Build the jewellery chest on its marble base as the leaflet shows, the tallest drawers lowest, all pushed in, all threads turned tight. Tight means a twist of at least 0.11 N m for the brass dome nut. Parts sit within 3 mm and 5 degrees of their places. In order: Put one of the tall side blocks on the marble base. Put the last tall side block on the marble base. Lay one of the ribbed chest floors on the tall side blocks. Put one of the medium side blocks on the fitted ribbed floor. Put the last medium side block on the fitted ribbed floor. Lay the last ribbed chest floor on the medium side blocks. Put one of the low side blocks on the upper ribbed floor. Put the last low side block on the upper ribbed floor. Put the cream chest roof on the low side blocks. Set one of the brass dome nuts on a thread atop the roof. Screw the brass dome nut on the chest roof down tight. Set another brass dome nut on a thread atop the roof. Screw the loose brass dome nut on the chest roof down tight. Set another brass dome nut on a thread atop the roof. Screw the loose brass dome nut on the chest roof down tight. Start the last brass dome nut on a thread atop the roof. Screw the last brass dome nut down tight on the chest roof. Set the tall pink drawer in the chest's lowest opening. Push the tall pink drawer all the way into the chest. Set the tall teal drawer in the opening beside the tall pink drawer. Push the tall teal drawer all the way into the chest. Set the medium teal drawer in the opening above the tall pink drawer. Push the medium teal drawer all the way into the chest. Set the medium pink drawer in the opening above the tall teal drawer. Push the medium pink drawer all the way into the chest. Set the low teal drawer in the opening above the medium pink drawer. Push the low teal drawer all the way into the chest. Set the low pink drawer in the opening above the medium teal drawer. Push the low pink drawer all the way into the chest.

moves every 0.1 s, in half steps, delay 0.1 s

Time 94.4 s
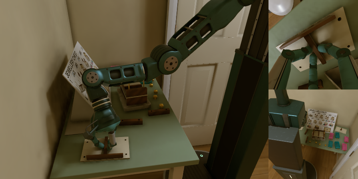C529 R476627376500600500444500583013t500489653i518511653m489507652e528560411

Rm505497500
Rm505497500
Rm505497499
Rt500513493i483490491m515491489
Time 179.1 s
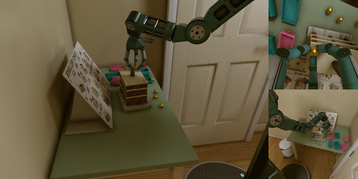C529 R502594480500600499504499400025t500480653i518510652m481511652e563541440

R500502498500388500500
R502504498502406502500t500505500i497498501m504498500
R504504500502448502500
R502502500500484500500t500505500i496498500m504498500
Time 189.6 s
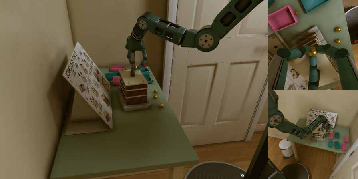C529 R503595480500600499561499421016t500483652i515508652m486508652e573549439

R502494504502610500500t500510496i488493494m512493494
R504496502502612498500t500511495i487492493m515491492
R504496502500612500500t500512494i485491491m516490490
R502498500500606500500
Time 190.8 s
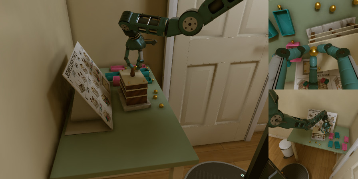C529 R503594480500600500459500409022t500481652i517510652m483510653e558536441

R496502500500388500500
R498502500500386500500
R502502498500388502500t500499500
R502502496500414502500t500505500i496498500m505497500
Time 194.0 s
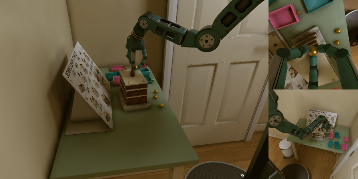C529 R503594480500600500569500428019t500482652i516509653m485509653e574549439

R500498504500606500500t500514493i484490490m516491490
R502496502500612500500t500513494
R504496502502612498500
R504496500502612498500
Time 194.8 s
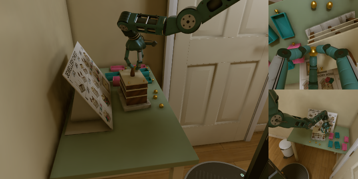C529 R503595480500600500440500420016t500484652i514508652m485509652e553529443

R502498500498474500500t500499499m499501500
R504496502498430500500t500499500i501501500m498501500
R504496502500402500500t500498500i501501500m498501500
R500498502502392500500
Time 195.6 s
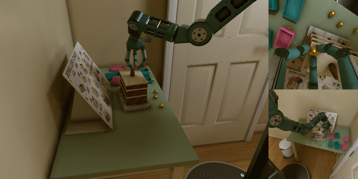C529 R502594480500600499519499402023t500480652i517510652m482510652e566544439

R504504498500414502500t500504500i496498500m504498500
R502502500500458502500t500504500
Rm504498500
R500502500500500500500t500499500i499500500m501500500
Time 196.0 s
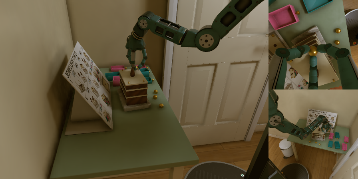C529 R503594480500600500571500429020t500482652i516509653m484509652e574549440

Rt500504498i493496497m506496497
R500502498500500500500t500510496i487493493m512493493
R500500500t500513494i483490490m516491491
R500498500500524500500
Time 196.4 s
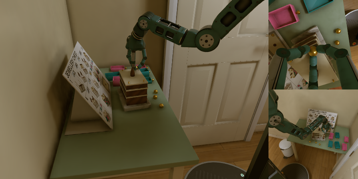C529 R503595480500600500571500430017t500483652i514508652m486508652e574549439

R498496502500568500500i485491491
R498496504500600500500
R500496502500612500500
R502496502502612498500
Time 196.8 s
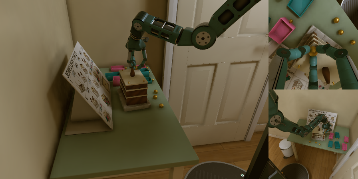C529 R503595480500600499526499403016t500483652i514508652m486508652e569547439

R504496502502612498500
R504496502500610500500
R500498500500606500500
R500498500500588498500t500507497i491495495m509494495
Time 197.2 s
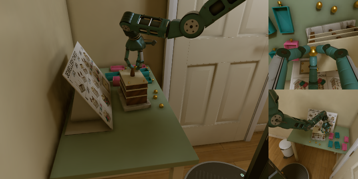C529 R503595480499600500448499415016t500483652i514508652m485508652e558536441

R500498500500548498500t500501499i498499499m501499499
R500498500500500500500t500499500i501500500m499500500
R504496502500450502500t500499500i501500500m499501500
R506494502500416500500t500498500i501501500m498501500
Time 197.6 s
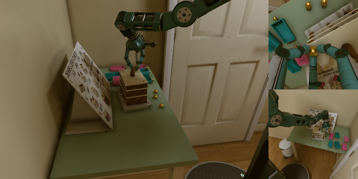C529 R503595480500600500430500428020t500482652i516509653m484509652e551526444

R504496502500398500500m498501500
R498500500500392500500t500499500
R496502500500388500500
R496502500500388500500i501501500
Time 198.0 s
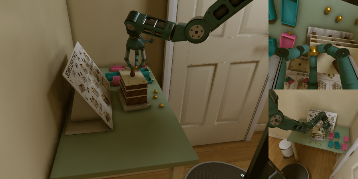C529 R503594480500600500498500400023t500480652i517510652m482510652e562541440

R500502498500388500500t500499500
R504504498500396500500t500501501i499500500m502499500
R504504500502434502500t500504501m504498500
R502502500
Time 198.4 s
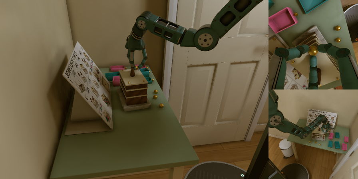C529 R503594480501600500568500427023t500480652i517510653m483510652e572548439

Rm504498500
R500502500498510498500t500504498i496498498m504498498
R500500502498548498500t500509496i490494495m510494495
R500498504500588500500t500513493i484491492m515491491
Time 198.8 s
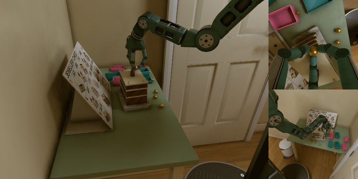C529 R503595480500600500566499425019t500483653i516509652m485509653e574549439

R500496502502606500500t500512494i487493493m514492492
R502496502502610500500t500509496i491495496m511493494
R504496502500612500500t500510495i489494494m513492492
R504496502500612500500t500511494i488493493m514491491
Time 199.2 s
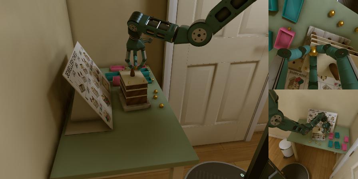C529 R503595480500600500496500400017t500484652i515508652m485509652e565543439

R502498500500608498500t500513494i486492492m516490490
R500500498500600498500t500510495i488493493m514492492
R500500498500570500500t500504498i495497497m506497497
R500498498t500499500i501500500m499500500
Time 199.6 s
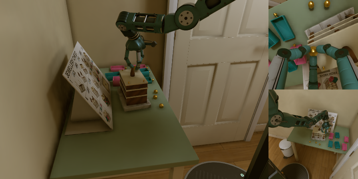C529 R503595480500600500429500430017t500484652i515508652m486508652e552529444

R502498500500474500500t500499500m499501500
R504496500500430500500t500498500i501501500m498501500
R504496500500404500500t500498500i501501500m498501500
R500498502500394500500t500497500i502501500m498501500
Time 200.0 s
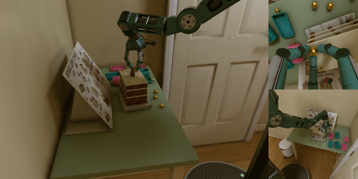C529 R503594480500600500450500413021t500482652i516510652m483510652e555532442

R498500502500390500500t500498500i501501500
R498500502500386500500
R498502500500388500500t500499500i501500500
R502504496500388500500
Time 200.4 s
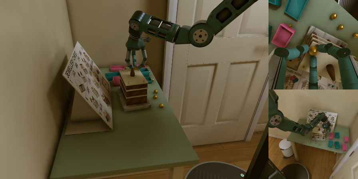C529 R502594480501600499529499404025t500479652i518510652m482511652e566544439

R502502496502412502500
R502500500502456502500
hold
hold
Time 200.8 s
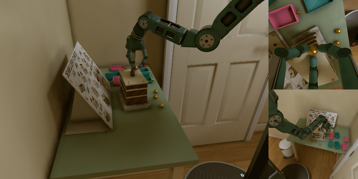C529 R503594480500600501571500430026t500479652i518511652m482511652e574549439

hold
R500504500t500499500i501501500m499500500
R502504500498502500500t500503500i498499500m502499500
Rt500505500i497498500m504498500
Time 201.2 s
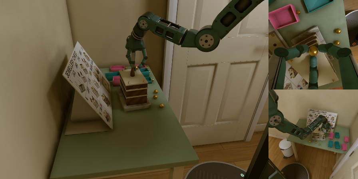C529 R502595480500600500571500430026t500478652i519511652m481511652e574549439

R500502500
Rt500501500i496498500m504498500
R500500500t500499500i496498500m504497500
Rt500502499i499500499m501499499
Rt500509496i491495495m510494494
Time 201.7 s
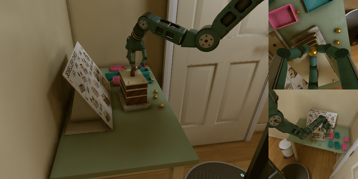C529 R503595480500600499571500429019t500481653i515509653m485509653e574549440

Rt500517492i483490489m518489488
Rt500520490i477487485m523486484
R500498500m523487485
R500498500502506500500
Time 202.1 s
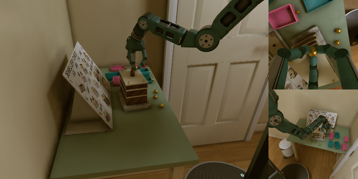C529 R503595480500600499571499429015t500484652i514508651m486508651e574549440

R500496502500536500500i479488486
R498496504500570500500
R500496504500588500500
R502496502502590500500
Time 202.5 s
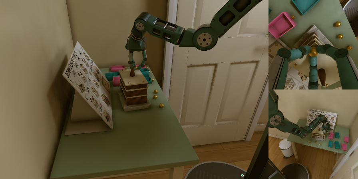C529 R502595480500600499543499410015t500484652i514508651m486508651e571548439

R502496502502590498500
R502496502500590498500
R504496500500588500500
R504496500500590500500
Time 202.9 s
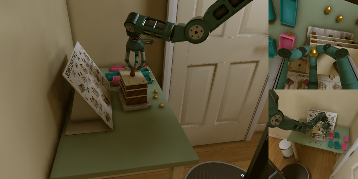C529 R503595480500600499479499402015t500485652i514508651m487508651e562541440

R500496498500590500500
R498498498500584500500t500517491i477488486m522489486
R498498498500552500500i477488486m522489486
R498498498500520500500i477488486m522489486
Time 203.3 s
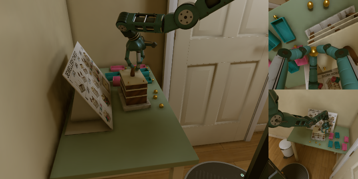C529 R503595480500600500427500432015t500485652i515508652m487508651e552528444

Ri477489486m522489486
Ri477489486m522489486
Ri477489486m522490486
R498498498i477489486m522490486
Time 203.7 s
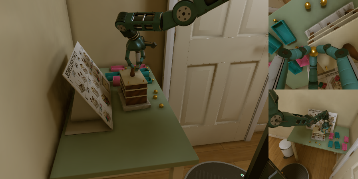C529 R503595480500600500425500434015t500485652i515508652m487508651e550526445

Rt500513493i482491490m517492490
R500496498t500504498i494497497m506497497
R502496498500494500500t500499500i501500500m499500500
R504494500500460500500t500499500
R506492502500422500500t500499500i501501500m499501500
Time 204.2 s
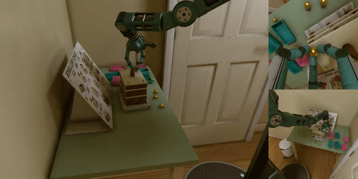C529 R503595480500600500426500433017t500484652i516509652m486508652e551527444

R506494502500398500500t500498499i501501499m499501499
R502498502500390500500i502501499m498501499
R498500502500390500500t500498500
R498502502500390500500i500500501
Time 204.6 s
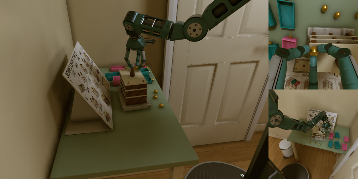C529 R503594480500600499484499401022t500481651i518510651m483510651e562541440

R500502498500388500500t500499500
R502504496500390500500t500498501i500500501m499501501
R502504498502426502500
R502504500t500500501i499499500
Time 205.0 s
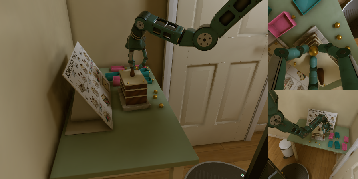C529 R503594480501600499561499421024t500480652i518510652m482510651e572548439

R502504500500496500500t500505500i496498500m503498501
R500502500
Rt500505500i496497500m504498500
Rt500500499i495497500m501500500
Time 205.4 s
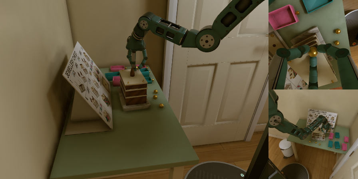C529 R503595480500600500571500429020t500482653i516509653m483510653e574549439

Rt500506497i493496496m508496496
Rt500513494i485491491m517490491
Rt500520490i478487484m524486484
hold
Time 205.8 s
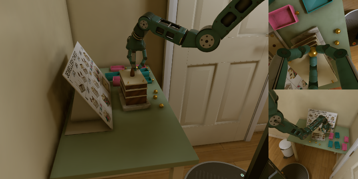C529 R503595480500600500570500429017t500483652i513508652m485509652e574549439

Ri478487485
R500498500500502500500
R500498502500530500500
R498496502500564500500
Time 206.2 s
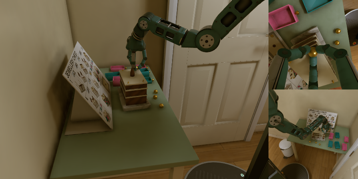C529 R503595480500600500568500427015t500484652i513507652m485508652e574549439

R500496502500584500500
R500496502500588500500
R502496502500590500500
R502496500500590500500
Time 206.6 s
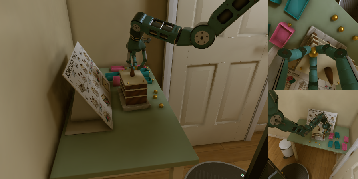C529 R503595480500600499516499401015t500485652i513508652m485509652e568546439

R502496500500590500500
R500496502500590500500
R498498502500592498500
R496498502500590498500
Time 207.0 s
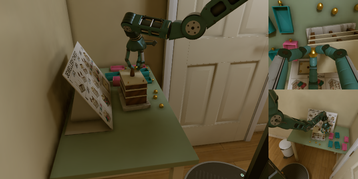C529 R503595480499600500460499408014t500485652i512507652m485509652e559537441

R496498502500562500500
hold
hold
hold
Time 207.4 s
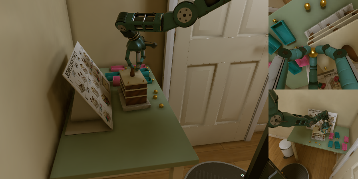C529 R503595479500600500425500434014t500485652i512507652m485509652e551527444

R498496502500504500500t500511495i487492492m514491492
R498496502500496502500t500502499i498499499m503498499
R498494504498460502500t500499500i501500500m499500500
R500492504498420502500t500499500i501500500m499501500
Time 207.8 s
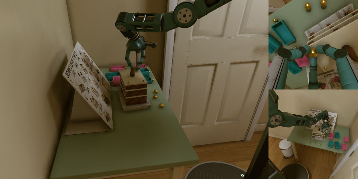C529 R503595480500600500428500431017t500484652i514508652m484509652e551527444

R500492504500396500500t500498499i500500499m499501499
R500496502500390500500t500498500i500500499m498501500
R498500500500388500500t500497500i500500499m497502500
R498504500500388500500i501500499m498501500
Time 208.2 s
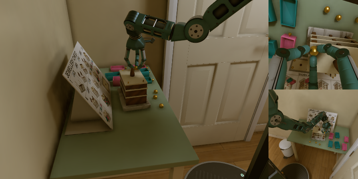C529 R503594480500600499494499400022t500482652i516509652m482510652e562540440

R500504500500388500500m500500499
R502504498500392502500m501499500
R502504498500426502500
R502504498t500501501i500500501m499500501
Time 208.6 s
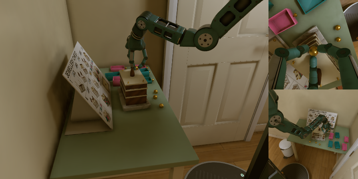C529 R503595480500600500566500425024t500480652i517510652m482511652e572548439

Rt500504501i497499501m503498501
R500502500500500500500
R500502500t500506500i496498500m504497500
Rt500500499i499500500m505497500
